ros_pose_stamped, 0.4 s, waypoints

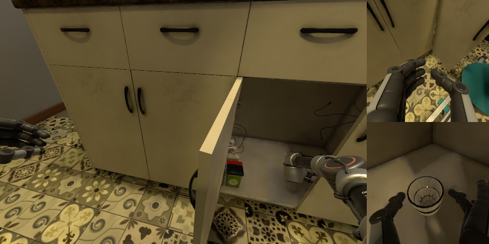R 574 -840 156, 38 -78 -50, -90 -44 0, 91, tips 0 -58 146, 23 97 133, 0 51 147, -23 95 135. L 477 237 643, 26 -75 -60, -94 -33 0, 10, tips 0 15 145, 23 -14 147, 0 -13 147, -23 -13 146. Base. Head -14 32. Camera 137 -22 871, 83 -21 -52, -25 -97 0
right_pose: {position: {x: 0.5740, y: -0.8402, z: 0.1565}, orientation: {x: 0.733, y: -0.460, z: 0.425, w: 0.265}}
right_gripper: {position: 0.0913}
right_thumb: {thumb_x: 0.0000, thumb_y: -0.0581, thumb_z: 0.1457}
right_index: {index_x: 0.0230, index_y: 0.0971, index_z: 0.1335}
right_middle: {middle_x: 0.0000, middle_y: 0.0509, middle_z: 0.1468}
right_ring: {ring_x: -0.0230, ring_y: 0.0948, ring_z: 0.1350}
left_pose: {position: {x: 0.4765, y: 0.2369, z: 0.6434}, orientation: {x: 0.730, y: -0.519, z: 0.364, w: 0.258}}
left_gripper: {position: 0.0104}
left_thumb: {thumb_x: 0.0000, thumb_y: 0.0147, thumb_z: 0.1449}
left_index: {index_x: 0.0230, index_y: -0.0135, index_z: 0.1467}
left_middle: {middle_x: 0.0000, middle_y: -0.0134, middle_z: 0.1467}
left_ring: {ring_x: -0.0230, ring_y: -0.0127, ring_z: 0.1464}
base: {forward: 0.0000, left: 0.0000, turn_left: 0.000}
head: {pan: -0.250, tilt: 0.550}

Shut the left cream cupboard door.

right_pose: {position: {x: 0.5645, y: -0.8171, z: 0.1715}, orientation: {x: 0.732, y: -0.456, z: 0.429, w: 0.267}}
right_gripper: {position: 0.0870}
right_thumb: {thumb_x: 0.0000, thumb_y: -0.0528, thumb_z: 0.1451}
right_index: {index_x: 0.0230, index_y: 0.1020, index_z: 0.1299}
right_middle: {middle_x: 0.0000, middle_y: 0.0517, middle_z: 0.1467}
right_ring: {ring_x: -0.0230, ring_y: 0.1018, ring_z: 0.1300}
left_pose: {position: {x: 0.4755, y: 0.2372, z: 0.6424}, orientation: {x: 0.731, y: -0.516, z: 0.361, w: 0.263}}
left_thumb: {thumb_x: 0.0000, thumb_y: 0.0152, thumb_z: 0.1445}
left_index: {index_x: 0.0230, index_y: -0.0128, index_z: 0.1461}
left_middle: {middle_x: 0.0000, middle_y: -0.0133, middle_z: 0.1469}
left_ring: {ring_x: -0.0230, ring_y: -0.0125, ring_z: 0.1464}
base: {forward: -0.0001, left: -0.0001, turn_left: 0.000}
